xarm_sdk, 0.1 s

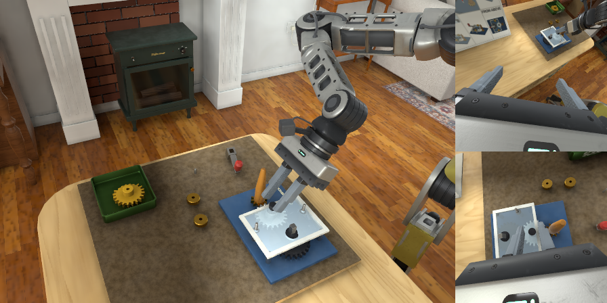R 437 -328 79, 59 -15 -80, -25 -97 0, 29. L 354 79 256, 41 -62 -67, -85 -52 -4, 110. Base. Camera 854 -58 601, -55 -53 -64, -72 69 4
right.set_servo_cartesian([437.4, -327.7, 79.1, 179.8, -37.3, -14.1])
right.set_gripper_position(220)
left.set_servo_cartesian([353.8, 78.6, 255.6, -176.6, -48.0, -61.3])
left.set_gripper_position(850)
base.move(0.0, 0.0, 0.0)

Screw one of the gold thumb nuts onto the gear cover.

right.set_servo_cartesian([443.4, -328.1, 94.3, 179.9, -35.8, -13.6])
right.set_gripper_position(329)
left.set_servo_cartesian([353.8, 78.6, 255.9, -176.6, -48.0, -61.3])
base.move(-0.1, 0.0, 0.0)
